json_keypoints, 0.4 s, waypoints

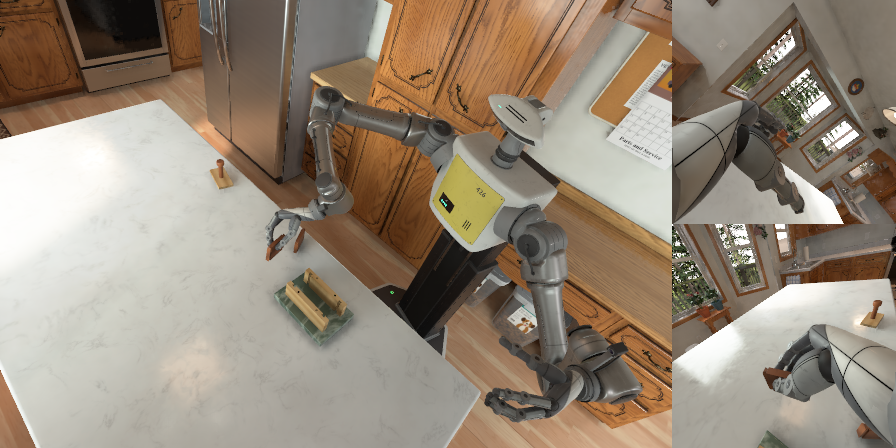R 699 -131 1102, 57 42 -71, 55 -83 -5, 7, tips 17 41 134, 26 64 134, 7 65 133, -11 80 132. L 501 457 1361, 56 -83 -4, -83 -55 -6, 104, tips 9 10 133, 25 -112 135, 7 -113 135, -11 -113 131. Base. Camera 989 485 1959, -43 -54 -73, -87 45 18
{"right": {"points": [630.6, -181.3, 1186.9, 691.7, -119.9, 1102.8, 706.7, -142.6, 1101.5], "thumb": [17.0, 41.1, 134.3], "index": [25.9, 64.3, 133.9], "middle": [7.1, 64.6, 133.1], "ring": [-11.1, 79.8, 131.7]}, "left": {"points": [434.5, 556.3, 1366.6, 450.0, 422.5, 1357.9, 552.7, 491.0, 1364.9], "thumb": [8.8, 9.9, 133.1], "index": [24.9, -112.5, 134.8], "middle": [6.5, -112.5, 135.3], "ring": [-11.4, -113.1, 131.3]}, "base": [0.0, 0.0, 0.000]}

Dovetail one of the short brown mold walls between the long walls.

{"right": {"points": [564.9, -87.1, 1176.5, 638.8, -40.7, 1093.5, 646.5, -59.1, 1092.5], "thumb": [19.9, 55.1, 129.7], "index": [24.7, 57.5, 131.3], "middle": [6.6, 57.7, 130.1]}, "left": {"points": [434.7, 556.9, 1366.3, 450.2, 423.1, 1357.5, 552.9, 491.7, 1364.7]}, "base": [-0.1, 0.0, 0.000]}
